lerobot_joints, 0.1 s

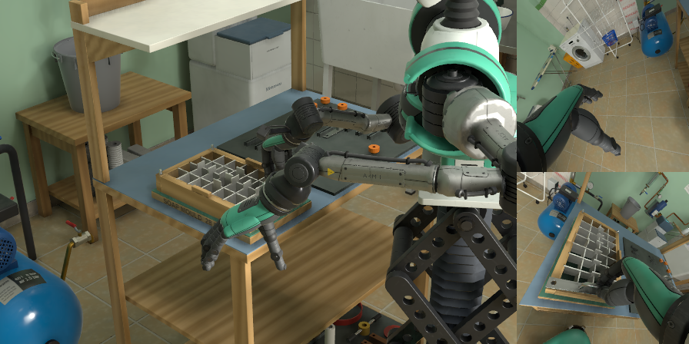R joints 20 19 -46 116 -11 -113 87, 403 -102 923, 3 4 -100, 69 -72 -1, 0, tips 15 42 124, 24 50 125, 6 52 124, -10 43 56, -22 42 51. L joints 88 119 -90 129 82 -50 13, 336 449 1069, 0 0 -100, -100 0 0, 96, tips 15 12 123, 21 -106 124, 4 -106 125, -13 -107 122, -28 -104 102. Torso joints 352. Base. Camera 46 1548 1833, 21 -86 -47, -98 -22 -3
{"right_j1.pos": 20.1, "right_j2.pos": 18.7, "right_j3.pos": -46.4, "right_j4.pos": 116.5, "right_j5.pos": -11.2, "right_j6.pos": -113.3, "right_j7.pos": 86.5, "right_grip.pos": 0, "right_thumb_x.pos": 15.3, "right_thumb_y.pos": 42.1, "right_thumb_z.pos": 123.7, "right_index_x.pos": 24.0, "right_index_y.pos": 50.4, "right_index_z.pos": 125.0, "right_middle_x.pos": 6.4, "right_middle_y.pos": 52.0, "right_middle_z.pos": 124.2, "right_ring_x.pos": -9.9, "right_ring_y.pos": 42.8, "right_ring_z.pos": 56.1, "right_little_x.pos": -21.8, "right_little_y.pos": 42.2, "right_little_z.pos": 50.8, "left_j1.pos": 88.2, "left_j2.pos": 119.2, "left_j3.pos": -89.7, "left_j4.pos": 128.9, "left_j5.pos": 82.0, "left_j6.pos": -50.0, "left_j7.pos": 12.7, "left_grip.pos": 100, "left_thumb_x.pos": 15.1, "left_thumb_y.pos": 12.0, "left_thumb_z.pos": 123.1, "left_index_x.pos": 21.1, "left_index_y.pos": -105.7, "left_index_z.pos": 124.2, "left_middle_x.pos": 4.0, "left_middle_y.pos": -106.2, "left_middle_z.pos": 125.3, "left_ring_x.pos": -12.5, "left_ring_y.pos": -106.9, "left_ring_z.pos": 121.5, "left_little_x.pos": -28.1, "left_little_y.pos": -104.4, "left_little_z.pos": 102.2, "t1.pos": 352.3, "forward.pos": 0.0, "left.pos": 0.0, "turn_left.pos": 0.0}

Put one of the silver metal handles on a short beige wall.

{"right_j1.pos": 19.7, "right_j2.pos": 18.2, "right_j3.pos": -46.5, "right_j4.pos": 115.9, "right_j5.pos": -12.0, "right_j6.pos": -113.7, "right_j7.pos": 87.6, "right_grip.pos": 0, "right_thumb_x.pos": 17.8, "right_thumb_y.pos": 51.1, "right_thumb_z.pos": 120.7, "right_index_x.pos": 22.1, "right_index_y.pos": 44.3, "right_index_z.pos": 122.5, "right_middle_x.pos": 5.7, "right_middle_y.pos": 49.6, "right_middle_z.pos": 122.6, "right_ring_x.pos": -10.0, "right_ring_y.pos": 42.6, "right_ring_z.pos": 56.1, "right_little_x.pos": -21.4, "right_little_y.pos": 41.8, "right_little_z.pos": 51.0, "left_j1.pos": 88.2, "left_j2.pos": 119.2, "left_j3.pos": -89.7, "left_j4.pos": 128.9, "left_j5.pos": 82.0, "left_j6.pos": -50.0, "left_j7.pos": 12.7, "left_grip.pos": 100, "left_thumb_x.pos": 15.1, "left_thumb_y.pos": 12.0, "left_thumb_z.pos": 123.1, "left_index_x.pos": 21.1, "left_index_y.pos": -105.7, "left_index_z.pos": 124.2, "left_middle_x.pos": 4.0, "left_middle_y.pos": -106.2, "left_middle_z.pos": 125.3, "left_ring_x.pos": -12.5, "left_ring_y.pos": -106.9, "left_ring_z.pos": 121.5, "left_little_x.pos": -28.1, "left_little_y.pos": -104.4, "left_little_z.pos": 102.2, "t1.pos": 352.3, "forward.pos": 0.0, "left.pos": 0.0, "turn_left.pos": 0.0}
